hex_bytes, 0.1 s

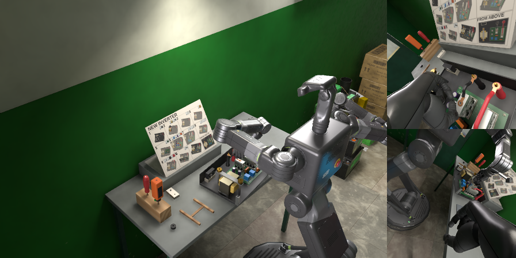R 719 1202 1643, 0 100 0, -87 0 -50, 7, tips 15 31 124, 15 62 125, 6 43 74, -10 40 66, -21 39 60. L 249 1257 1520, 0 100 0, 94 0 35, 0, tips 17 -35 107, 19 -54 108, 7 -44 67, -10 -42 59, -21 -40 54. Base. Camera 1375, 0 57 82, 100 1 0

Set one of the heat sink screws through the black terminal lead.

7FF8067FF800800800ECD8008008008008008008008008008008008008008008007FD802817800800800FF5800800800800800800800800800800800800800800800800800800
